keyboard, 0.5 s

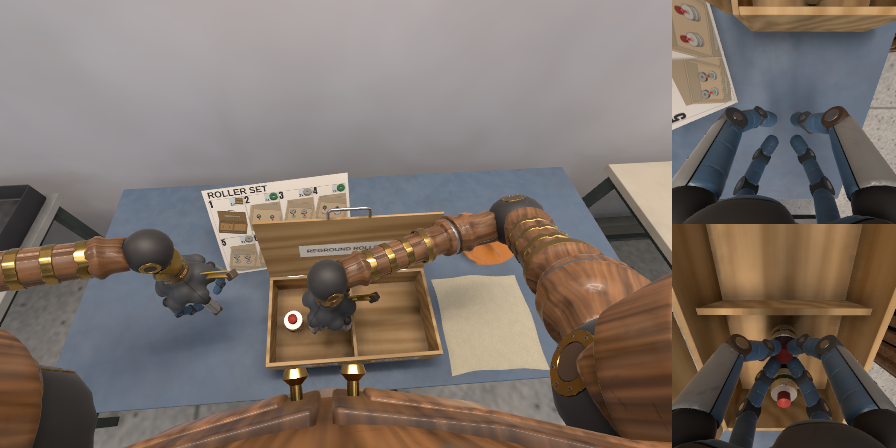R -16 834 203, 0 100 0, -66 0 -75, 19, tips 0 -19 178, 19 0 178, -1 20 178, -20 0 178. L -340 766 234, 1 100 0, 75 -1 -66, 33, tips 0 27 179, 27 0 179, 0 -26 178, -27 0 179. Base. Camera 924, 0 86 52, 100 0 0

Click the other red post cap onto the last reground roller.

R> f1 z7 thumb 0 -22 10 index 28 0 14 middle 0 26 13 ring -27 1 14
